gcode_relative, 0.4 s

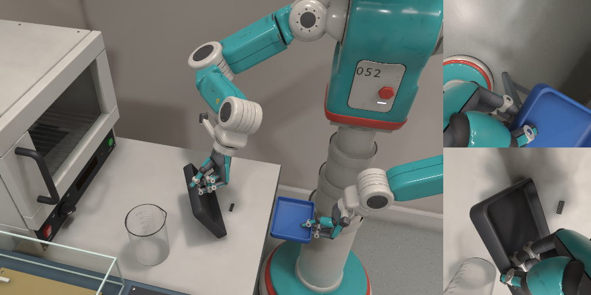R 341 -311 95, 62 -67 -41, -22 36 -91, 0, tips 7 28 82, 12 36 83, 0 36 83, -6 28 37, -14 27 33. L 303 -91 -15, 1 -94 -34, -13 -34 93, 0, tips 11 -25 81, 14 -34 83, 3 -34 82, -8 -33 80, -18 -33 71. Camera 845 -122 671, -72 -19 -67, -25 97 -1

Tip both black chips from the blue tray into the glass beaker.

T1 G91 G1 X9.1 Y13.0 Z5.2 A-9.4 B-4.0 C4.5 S0.0
T1 M100 (thumb) -1.3 0.0 -0.1
T1 M100 (middle) 0.6 -1.3 -1.4
